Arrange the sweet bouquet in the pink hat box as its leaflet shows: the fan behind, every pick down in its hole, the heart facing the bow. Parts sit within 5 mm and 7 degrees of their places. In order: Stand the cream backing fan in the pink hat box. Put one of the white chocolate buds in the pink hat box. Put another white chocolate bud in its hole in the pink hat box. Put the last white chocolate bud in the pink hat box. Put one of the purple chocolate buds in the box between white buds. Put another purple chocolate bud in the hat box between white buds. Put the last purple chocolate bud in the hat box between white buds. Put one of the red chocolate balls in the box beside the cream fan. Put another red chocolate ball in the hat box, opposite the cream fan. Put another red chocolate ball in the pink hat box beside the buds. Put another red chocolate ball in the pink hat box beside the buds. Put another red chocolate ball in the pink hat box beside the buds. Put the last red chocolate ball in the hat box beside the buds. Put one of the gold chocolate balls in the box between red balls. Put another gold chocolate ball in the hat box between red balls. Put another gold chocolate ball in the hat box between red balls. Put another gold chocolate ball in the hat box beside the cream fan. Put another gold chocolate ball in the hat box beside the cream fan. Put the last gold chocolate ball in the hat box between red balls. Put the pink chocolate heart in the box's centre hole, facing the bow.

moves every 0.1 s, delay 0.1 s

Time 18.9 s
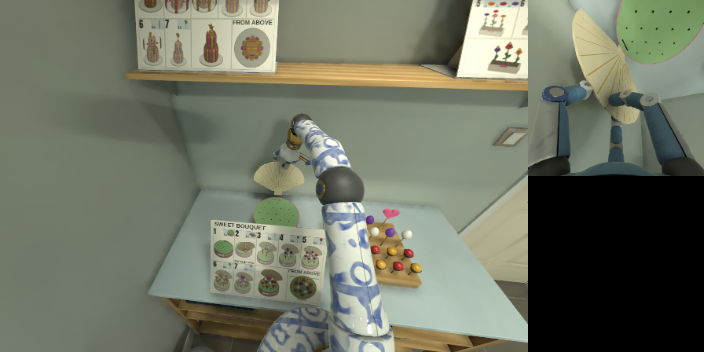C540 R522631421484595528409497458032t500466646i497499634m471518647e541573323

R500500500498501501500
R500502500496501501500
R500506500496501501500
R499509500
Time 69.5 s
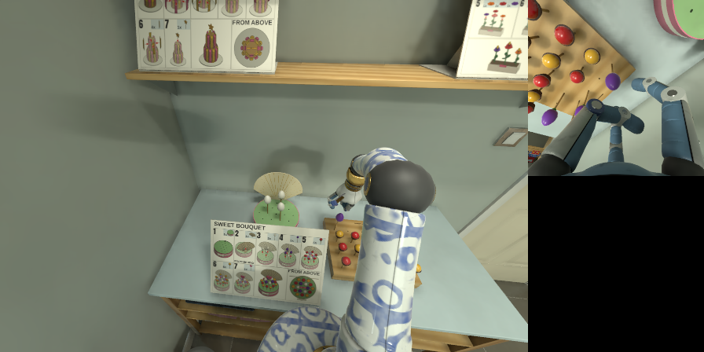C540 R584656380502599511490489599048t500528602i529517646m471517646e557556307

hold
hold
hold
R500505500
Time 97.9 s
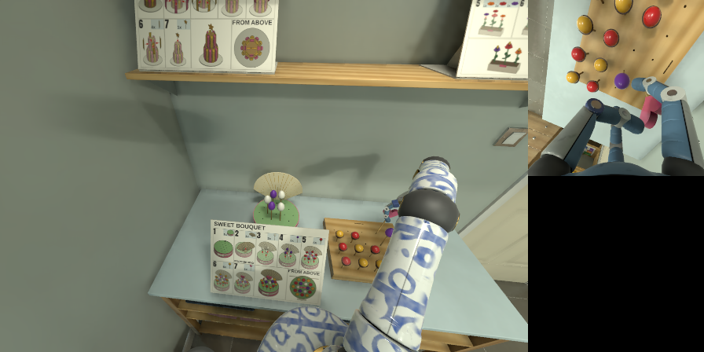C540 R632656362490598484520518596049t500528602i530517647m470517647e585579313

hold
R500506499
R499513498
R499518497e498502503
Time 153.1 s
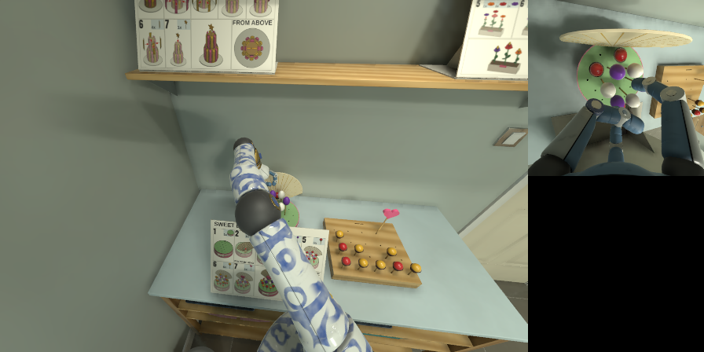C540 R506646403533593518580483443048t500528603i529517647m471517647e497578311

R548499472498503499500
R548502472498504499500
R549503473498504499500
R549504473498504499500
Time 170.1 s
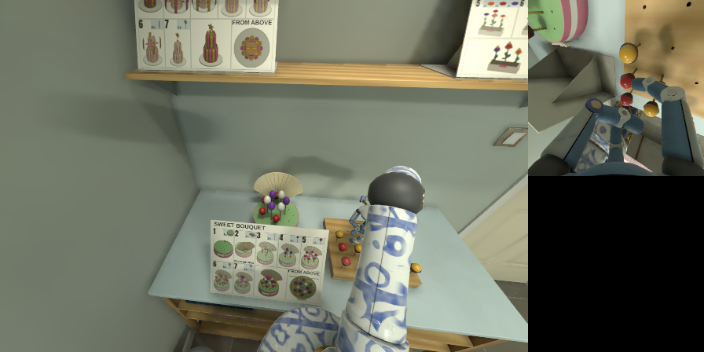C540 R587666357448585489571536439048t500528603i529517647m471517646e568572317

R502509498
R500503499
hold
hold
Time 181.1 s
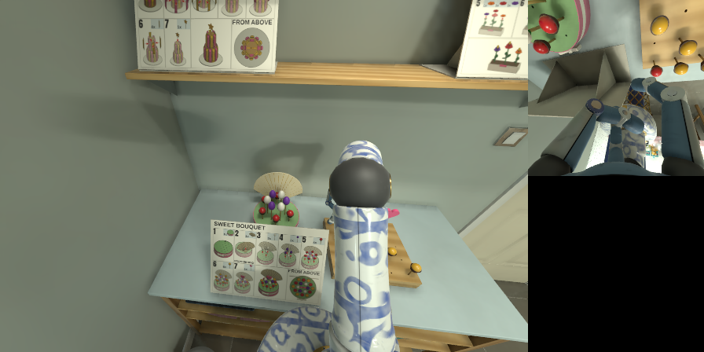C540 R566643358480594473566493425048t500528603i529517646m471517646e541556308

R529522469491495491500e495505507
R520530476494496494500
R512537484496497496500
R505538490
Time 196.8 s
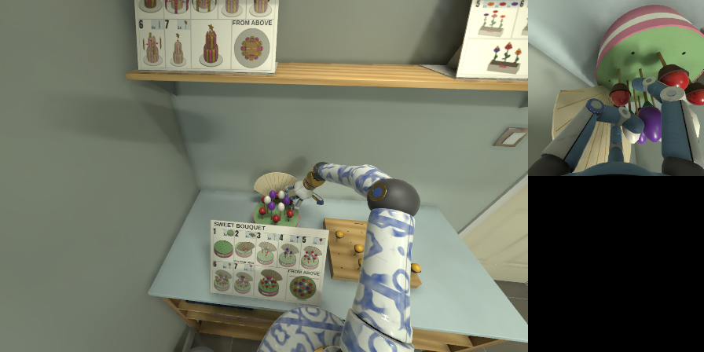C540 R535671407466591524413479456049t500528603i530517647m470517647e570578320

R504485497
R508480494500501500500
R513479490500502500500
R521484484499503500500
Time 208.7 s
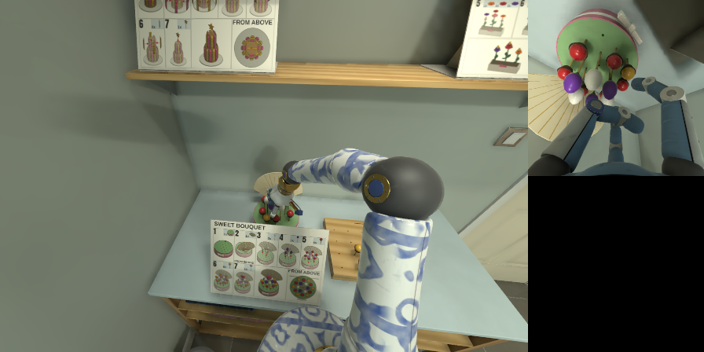C540 R517650380481594528402485485048t500528603i529517647m470517647e553549297

R554497485494510506500
R555502484493511507500
R555505485493511507500
R556507485492512508500
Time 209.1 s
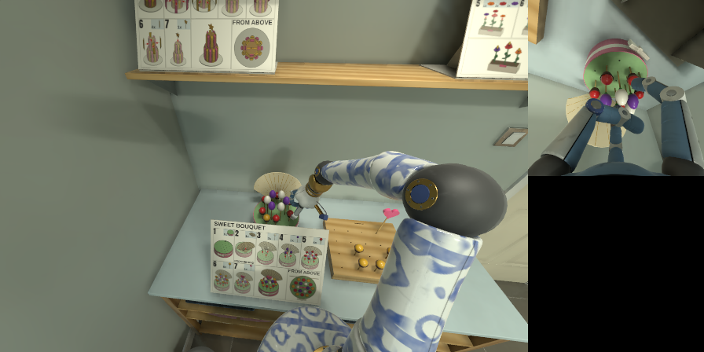C540 R540650373476594523403475502048t500528603i529517647m470517647e564548291

R555508485491513508500
R554508485491513507500
R554508485490513507500
R555507485490514507500
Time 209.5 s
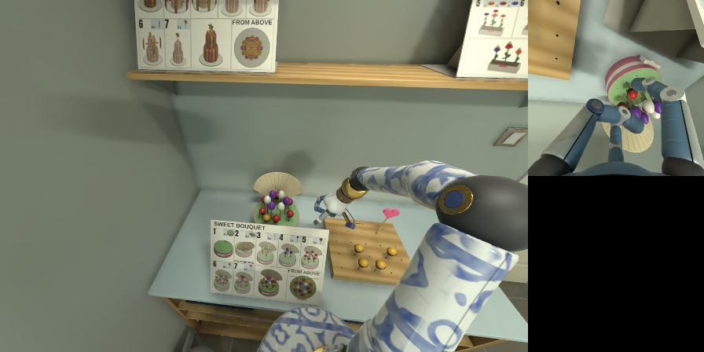C540 R562653367469594516409466524048t500528603i529517647m470517647e575551289

R555508485489514507500
R555508484489514507500
R555508484489514506500
R555508484489513506500
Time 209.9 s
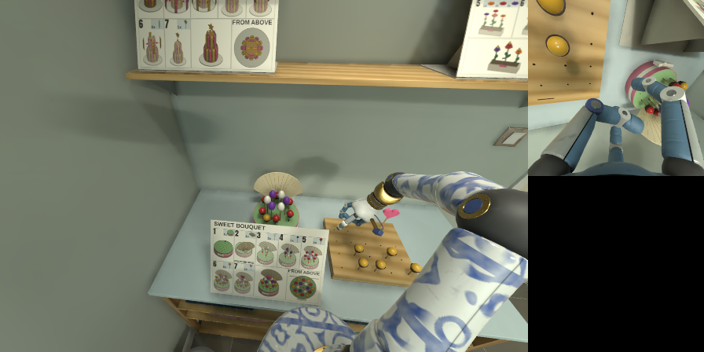C540 R585657360462592509420463547048t500528603i529517647m470517647e586557289

R555508485489513506500
R555508485489512505500
R554508485490511504500
R553508485491510504500
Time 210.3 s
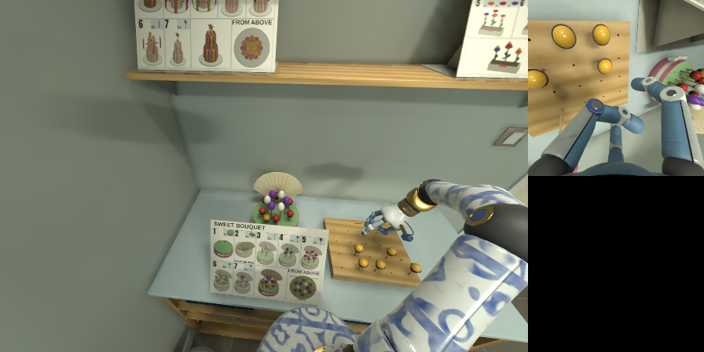C540 R608660353456590502433465565048t500528603i529517647m470517647e596568291

R553510485491509503500
R550512486492508502500
R542513489494507502500
R533514491496505501500
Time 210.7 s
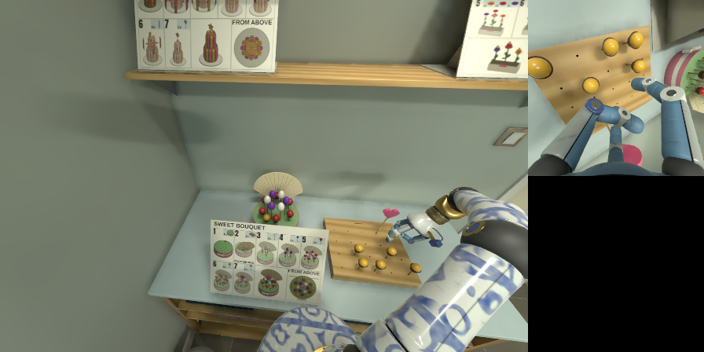C540 R627663348452588498442470576048t500528603i529517647m470517647e604579293

R522515494
R512513496
R505508498500500500500
hold
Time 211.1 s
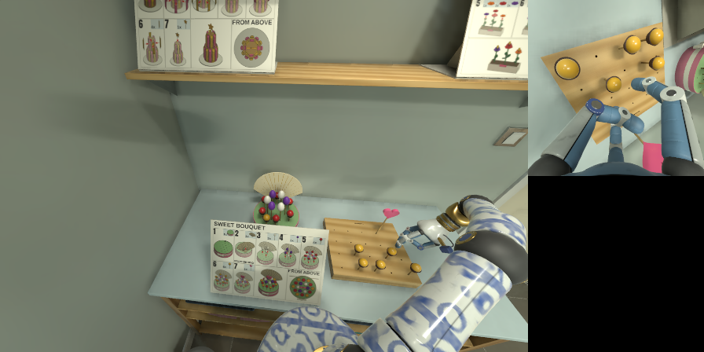C540 R635669345451587497445472578048t500528603i529517647m470517647e609590294

hold
hold
R498508500
R497517500
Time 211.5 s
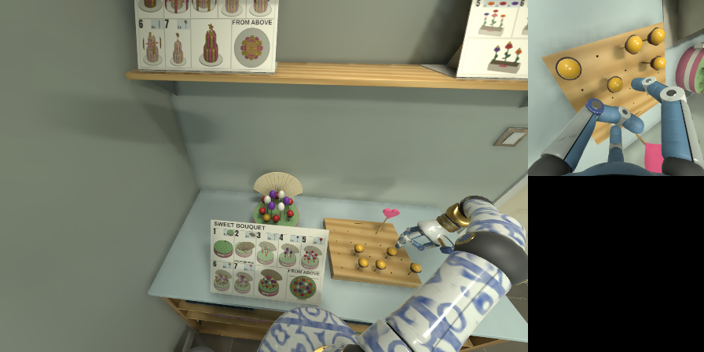C540 R635669345451587497445472578048t500528603i529517647m470517647e609590295

R495523500
R494523500
R494520500
R496515500
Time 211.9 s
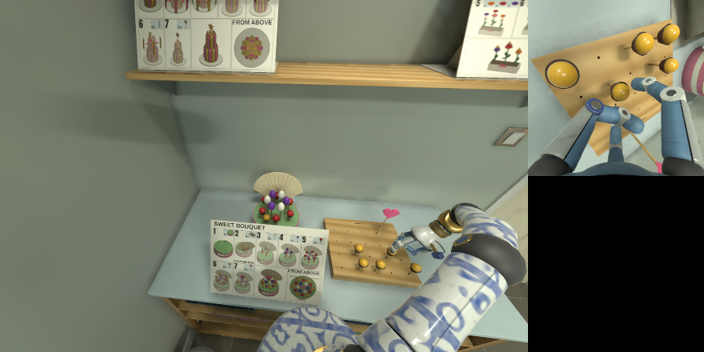C540 R633680345451587497445471578048t500528603i529517647m470517647e610593295

R498508500
hold
hold
hold
R500500500499500500500
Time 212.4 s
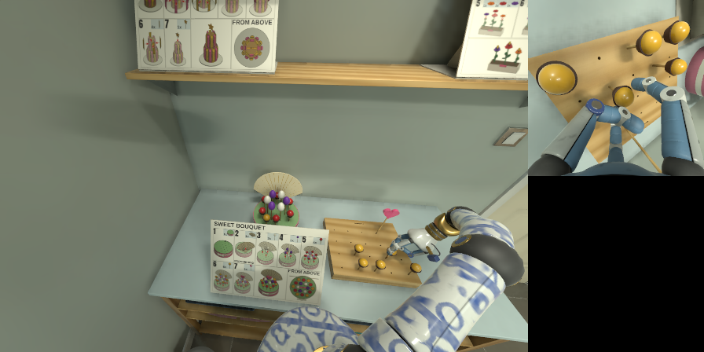C540 R632682345451587497445472578048t500528603i529517647m470517647e610594295

Ri495497501m505497501
Ri496498501m504498501
Ri496498501m504498501
Ri496498501m504498501
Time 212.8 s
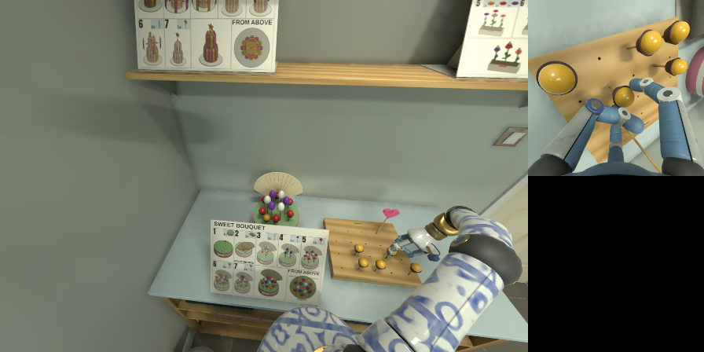C540 R632682345451587496445472579043t500528603i526515648m474515647e610594296

Ri496498501m504498501
Ri496498501m504498501
Ri495497500m504498501
Ri495497500m504498501
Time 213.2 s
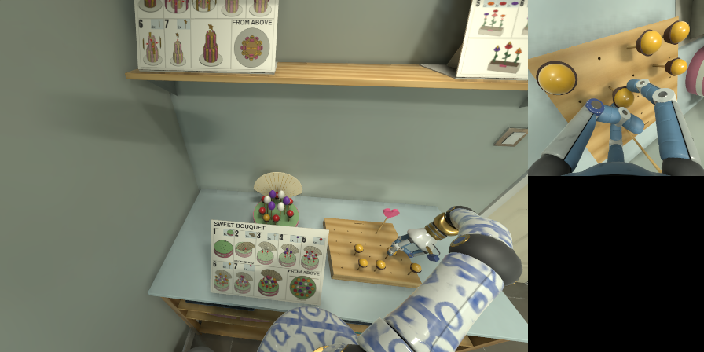C540 R632682345451587496445472579038t500528603i523513649m477513649e610594296

Ri495497500m505498501
Ri494498500
Ri493498499m506498500
hold
hold
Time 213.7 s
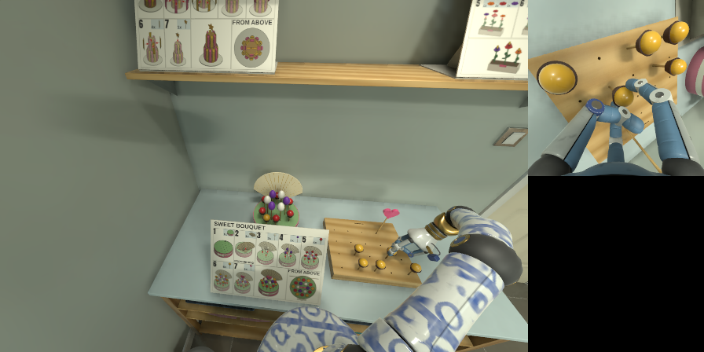C540 R632682346451587497445472579036t500528603i523512651m478512651e610594296

R499501501
R499500502
R499495501
R500488500
R500479500
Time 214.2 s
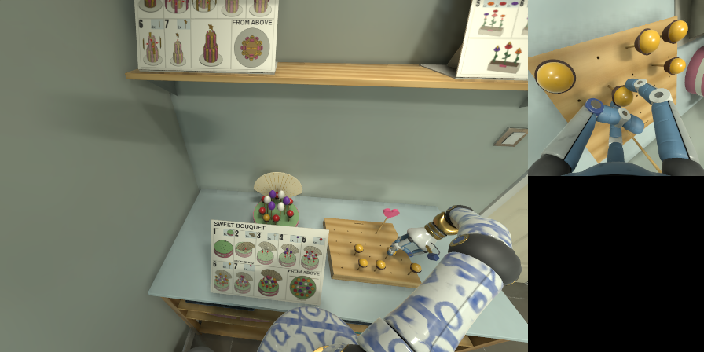C540 R632680346451587496445472579036t500528603i522511651m478511651e609593295

R499473501
R496470502
R490472505500499500500
R481477510
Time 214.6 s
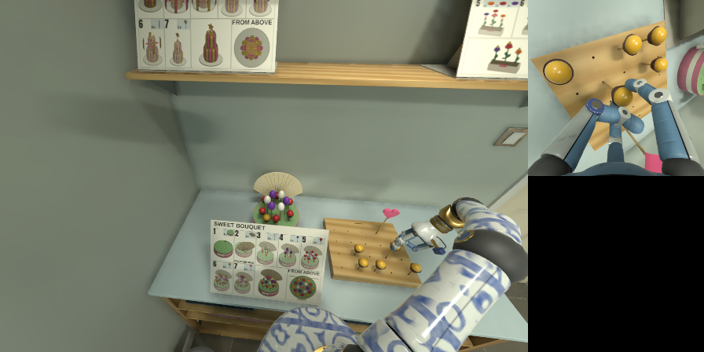C540 R632671346451587497445472579036t500528603i522511651m478511651e608588295

R472483516500499500500
R463486520500498500500
R457488523500498501500
R454490525500498501500
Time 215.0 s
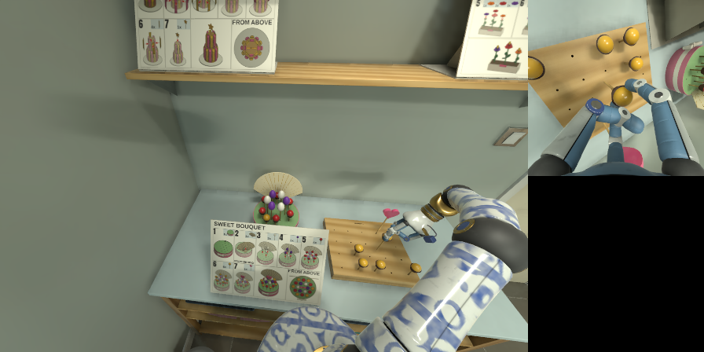C540 R618662353452588496443472577036t500528603i522511651m478511651e600578297

R453492526500497500500
R453492526500497500500
R453493526500497501500
R453493526500497501500
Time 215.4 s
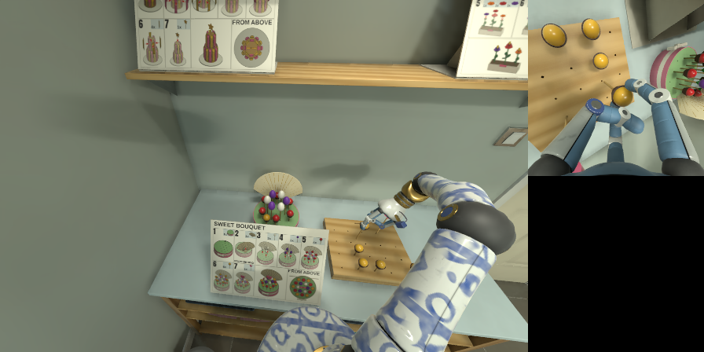C540 R599659364452587494440472575036t500528603i522511651m478511651e592574303

R453493525500497500500
R452493525501497500500
R452493526501497500500
R454493526500497500500
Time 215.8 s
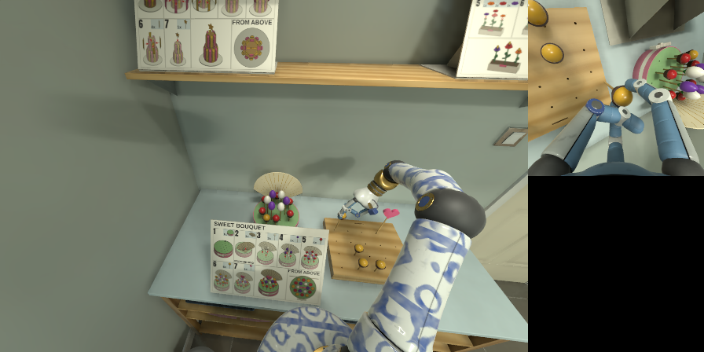C540 R579656375452587492437472572036t500528603i522511651m478511651e584573309

R453493526500497500500
R453494526
R453495525500498501500
R456497524500498501500
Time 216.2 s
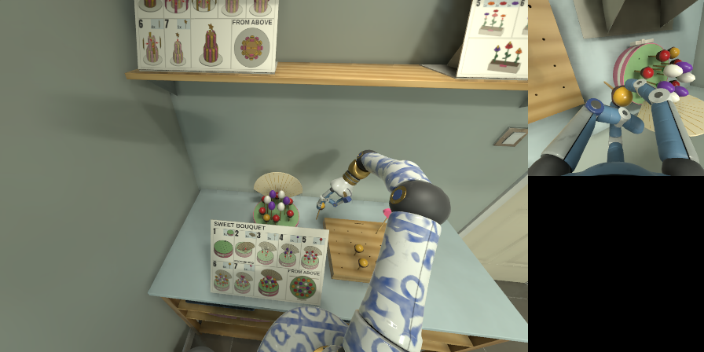C540 R559654386453587489434473570036t500528603i522511651m478511651e575576317

R459499522501498500500
R465501519
R471504515501499500500
R482508510
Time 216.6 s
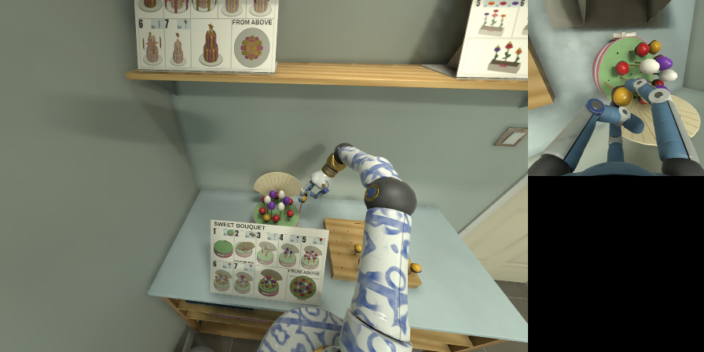C540 R543653394453587488432472568036t500528603i522511651m478511651e567581323

R491511505
R497508502
hold
hold
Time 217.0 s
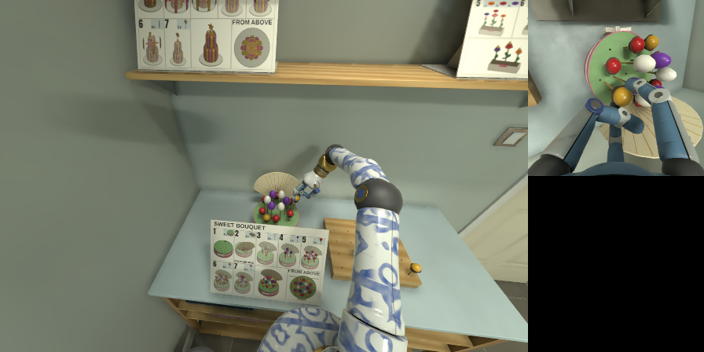C540 R539657396453587488432472568036t500528603i522511651m478511651e566583325

hold
hold
R501502499
R502504499
R502505499
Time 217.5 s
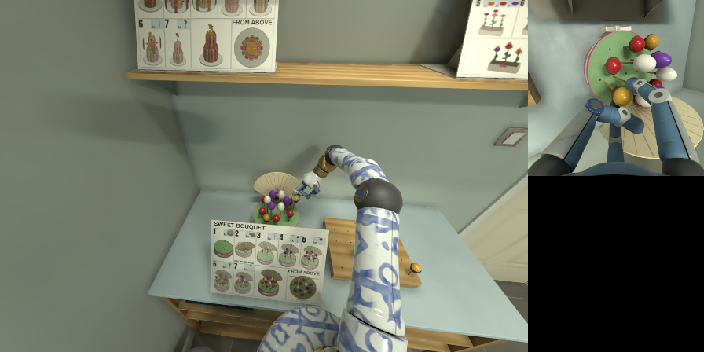C540 R539658396453587489432472568036t500528603i522511651m478511651e566583325

R502505499
R502505499
R502506500
R501506500
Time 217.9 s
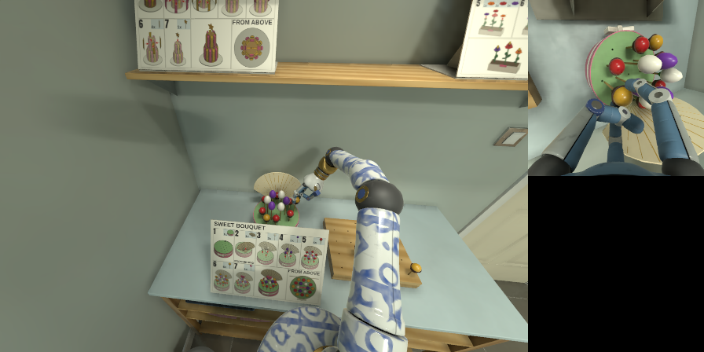C540 R540660396453587489432472568036t500528603i522511651m478511651e567584325

R501505500
R500505500
R500505500
R500506500
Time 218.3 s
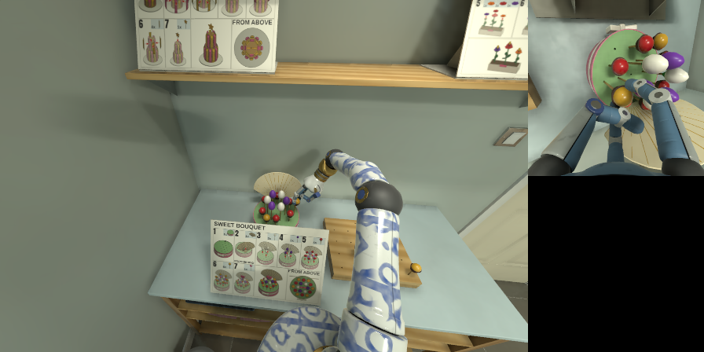C540 R540662396453587489432472568036t500528603i522511651m478511651e567585325

R499506499500500499500
R499506499
R498505499501500498500
R498505499
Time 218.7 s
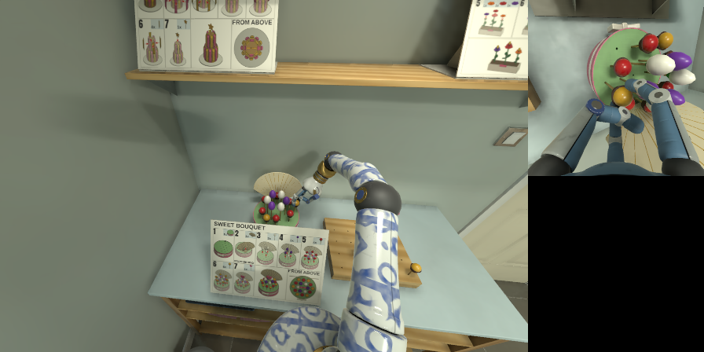C540 R540665396454588489432473568036t500528603i522511651m478511651e567585325

R498505500500500498500
R499505500
R499506500
R500506499
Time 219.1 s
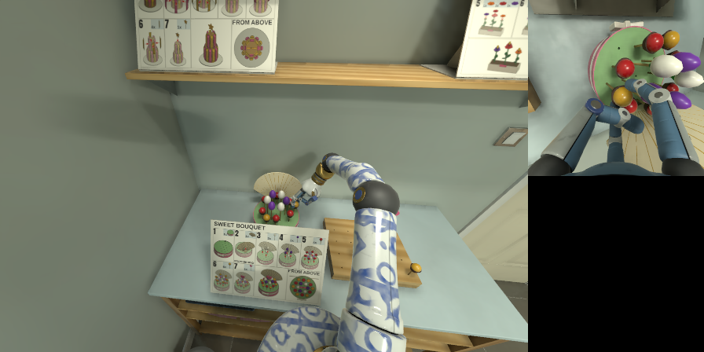C540 R539667396456589489431474567036t500528603i522511651m478511651e566585326

R500506499
R500505500
R500504500
R500503500
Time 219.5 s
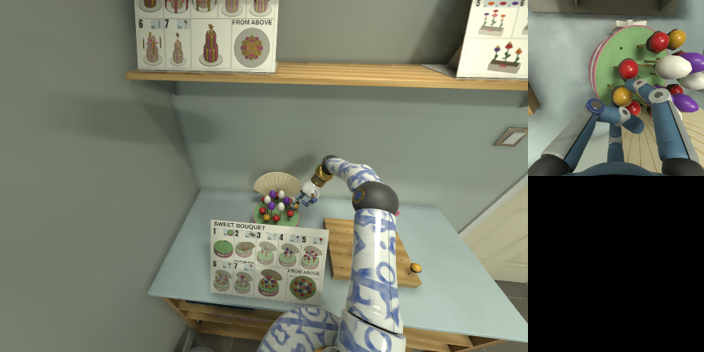C540 R539670396456589489431474567036t500528603i522511651m478511651e566586326

hold
hold
Ri499500500m502500500
Ri506503500m494503500
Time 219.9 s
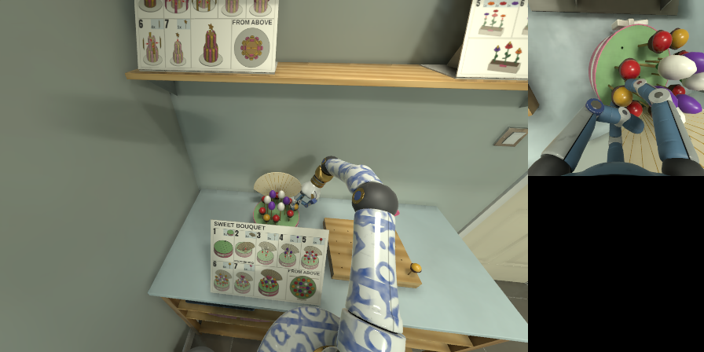C540 R539670396456589489431474567036t500528603i522511651m478511651e566586326

Ri505503500m495503500
Ri504503499m496502499
Ri503502500m497502500
Ri501501500m499501500
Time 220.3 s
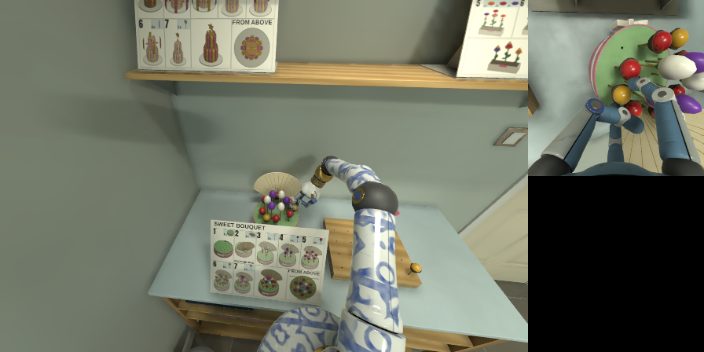C540 R539670396456589489431474567043t500528603i527514650m473514651e566586326

Ri501501499m499501499
hold
Ri501501499m498502499
Ri502502499m497503499
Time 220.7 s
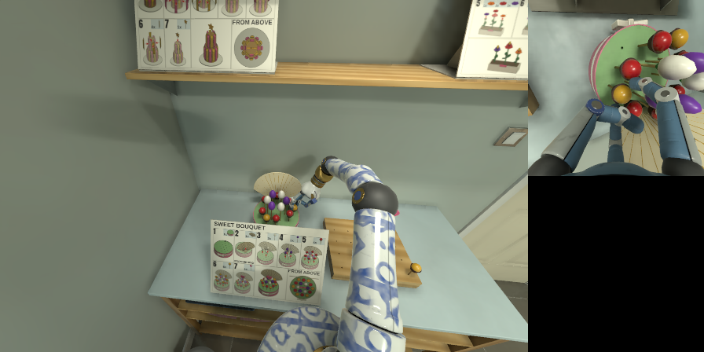C540 R539670396456589489431474567045t500528603i528515649m472515650e566586326

Ri502502499m496503499
Ri502502499
Ri501501499m499501499
R500498500i500501498m500500498
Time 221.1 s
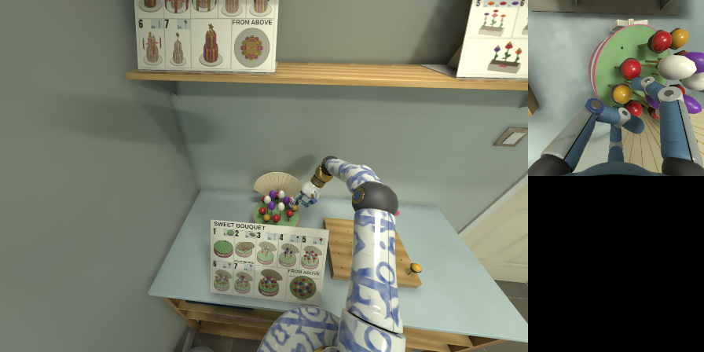C540 R539670396456589489431474567050t500528603i530517648m469518649e566586326

R500492500
R500484499m501500498
R504478497500501500500m501500499
R510478493500502500500
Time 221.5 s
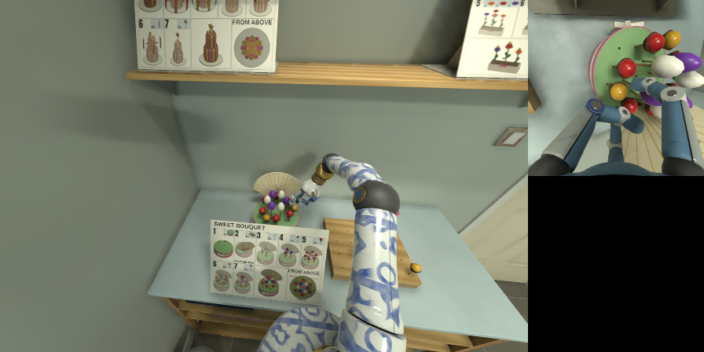C540 R540665395456589489431474568049t500528603i529517646m470517647e566583325

R520483487500503499500
R529490481499505499500
R538495475499507499500
R544498472499509499500
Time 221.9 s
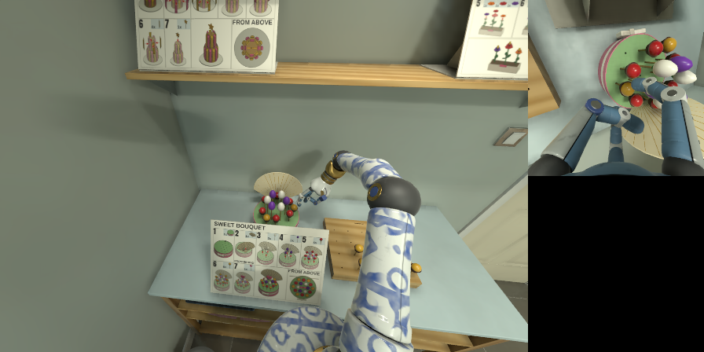C540 R551660388456590492436475573048t500528603i529517646m470517647e572575317

R547500469498511499500
R547502468498512498500
R548504468498513498500
R548504468498513499500
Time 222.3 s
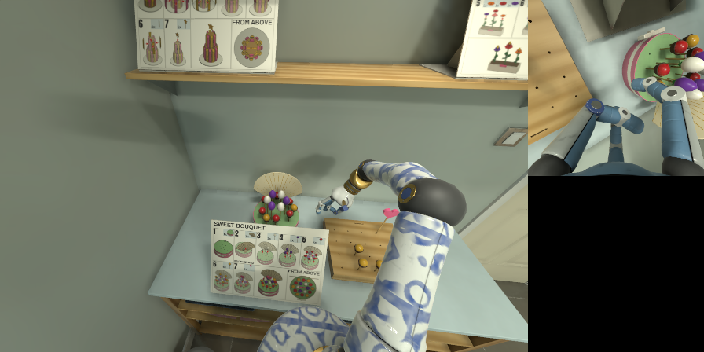C540 R571661375457590498449477583048t500528603i529517646m470517647e580567306

R547504468497514499500
R547504468497515499500
R547504468498515499500
R548504468498515499500
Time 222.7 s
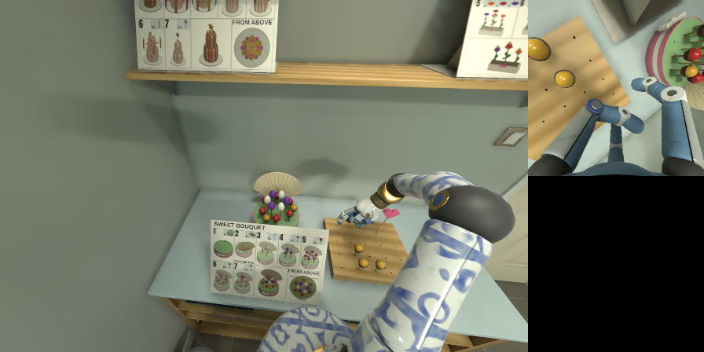C540 R591662362458591505468480593048t500528603i529517646m470517647e586563297

R547504468498515500500
R547504468498514500500
R547505469499514500500
R547505469499514501500
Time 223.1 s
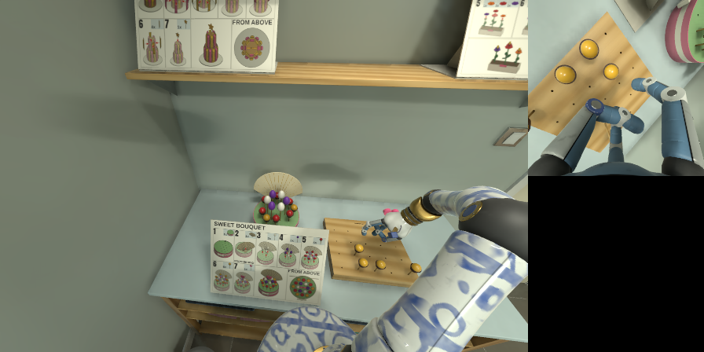C540 R611664349460591512488482598048t500528603i529517646m470517647e593563289

R547505469499513501500
R547505469499512501500
R547505470499511501500
R544505471499510501500
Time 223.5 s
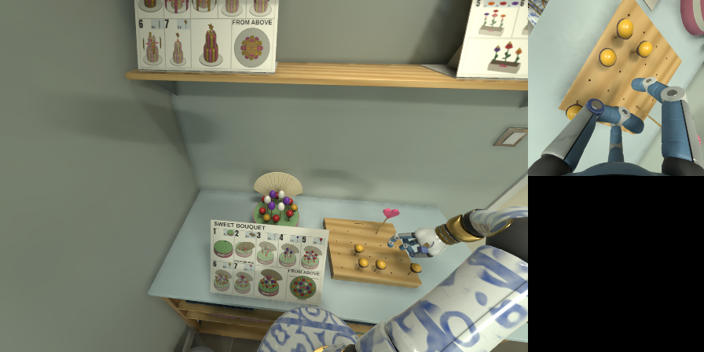C540 R630666336461590518506483598048t500528603i529517646m470517647e601567283

R538505475499508500500
R532505479499506500500
R523505485500504500500
R516504490500503500500
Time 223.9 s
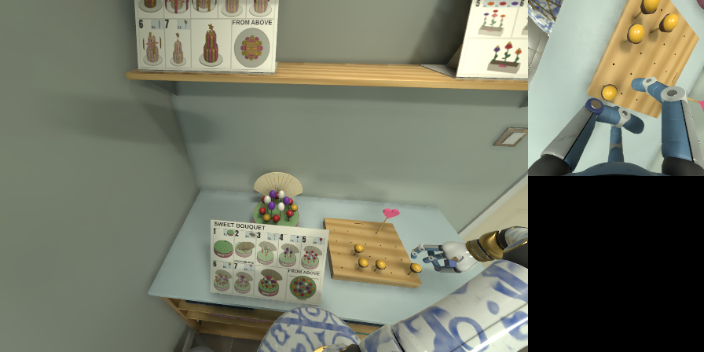C540 R644669328461590521515484598048t500528603i529517646m470517647e607573279

R508502495
hold
R500500500
hold
R500501500
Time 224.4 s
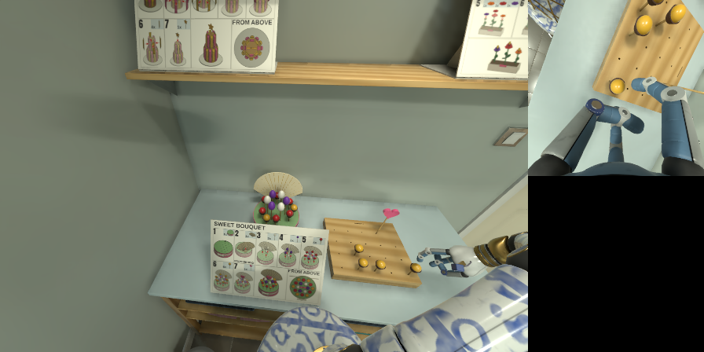C540 R646669326462590521517484597048t500528603i529517646m470517647e608574279

R499508502
R498516503
R497522503
R496523503
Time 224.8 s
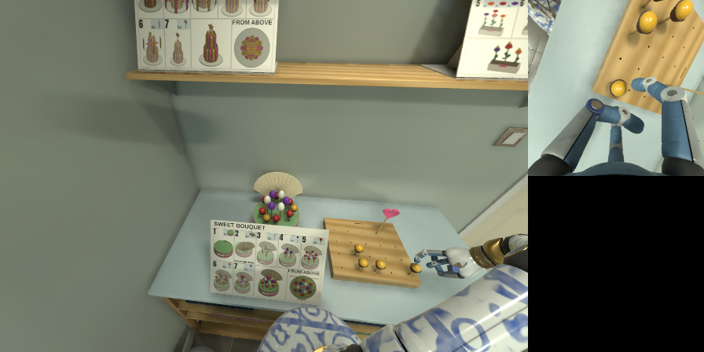C540 R646675327462590521517484597048t500528603i529517646m470517647e609577280

R496520502
R497514502
R498507500
R499503500
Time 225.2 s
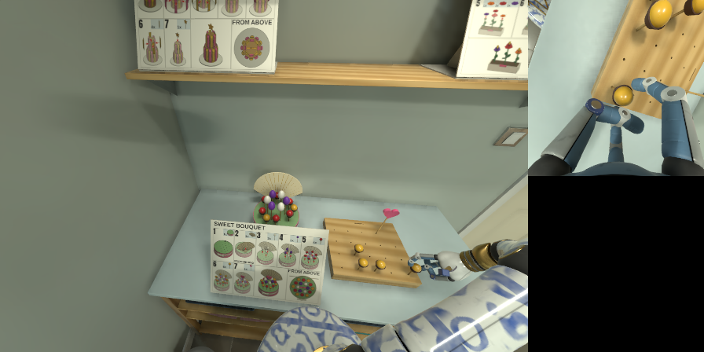C540 R644681328462590521517484597048t500528603i529517646m470517647e610579281

hold
hold
R500499500i496497501m506497500
Rm504498501
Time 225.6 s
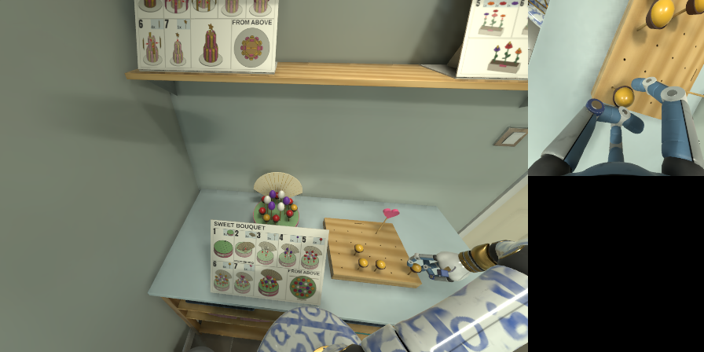C540 R644681328462590521517484597048t500528603i529517647m471517647e610579281

Rm504498501
Ri496498501m504497501
Ri496498501
Ri496498501m504497501
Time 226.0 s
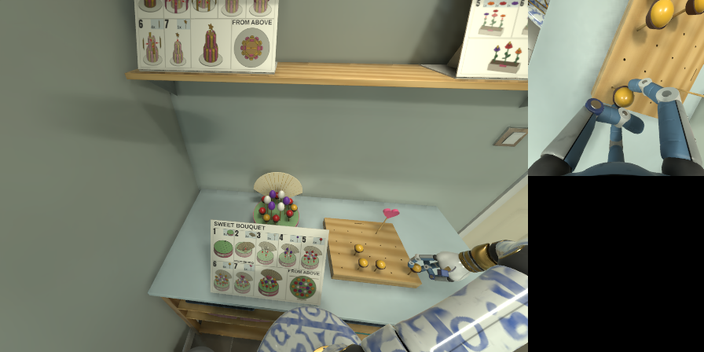C540 R644681328462590521517484597040t500528603i524514648m476514648e610579281

Ri496498501m504498501
Ri496498501m505498501
Ri496498501
Ri495498500m505498500
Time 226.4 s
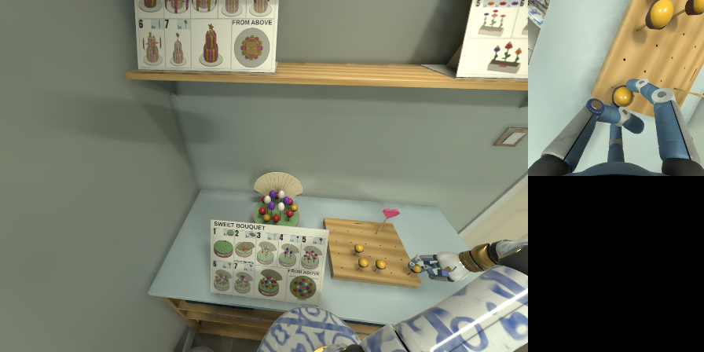C540 R644681328462590521517484597037t500528603i524512650m478512650e610579281

Ri493498499m506498499
Ri493499499
hold
R500501500
R501500501
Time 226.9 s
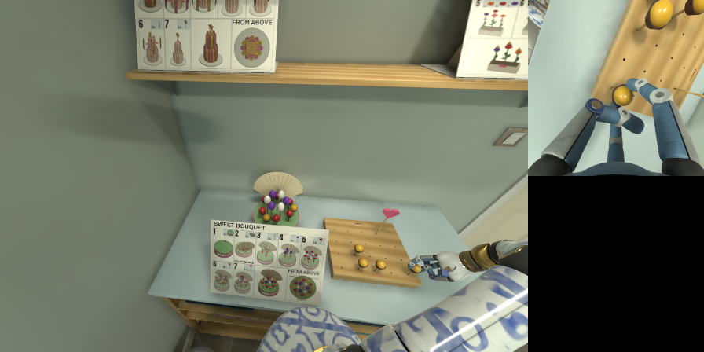C540 R644681328462590521517484597036t500528603i524512651m479512650e610579281

R501495501
R501487500
R500477500
R500469500
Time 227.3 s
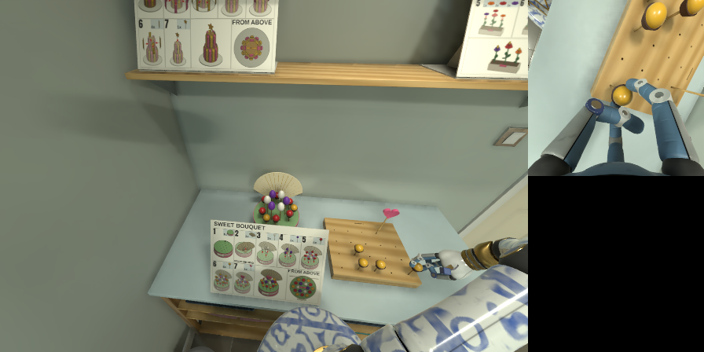C540 R645676328462590521517484597036t500528603i523512651m479511650e609577280

R498462501
R494457502
R484458506
R474464511
